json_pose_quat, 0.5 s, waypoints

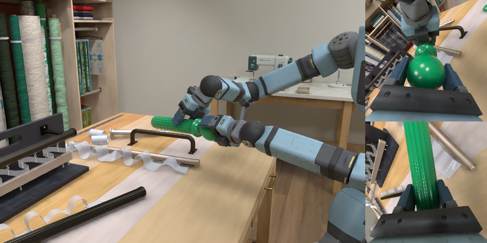R 684 -394 201, 47 -35 -81, -88 -17 -44, 49. L 645 -242 219, 26 -95 -15, -67 -7 -74, 72. Camera 1147 711 546, -37 -89 -27, -92 39 0
{"right": {"position": [0.684, -0.394, 0.201], "rotation": [0.031, -0.702, 0.642, -0.307], "gripper": 0.049}, "left": {"position": [0.645, -0.242, 0.219], "rotation": [0.149, 0.364, -0.666, 0.634], "gripper": 0.072}}

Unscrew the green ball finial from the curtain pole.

{"right": {"position": [0.684, -0.393, 0.204], "rotation": [0.031, -0.706, 0.638, -0.306], "gripper": 0.039}, "left": {"position": [0.643, -0.242, 0.218], "rotation": [0.459, 0.658, -0.378, 0.462], "gripper": 0.063}}
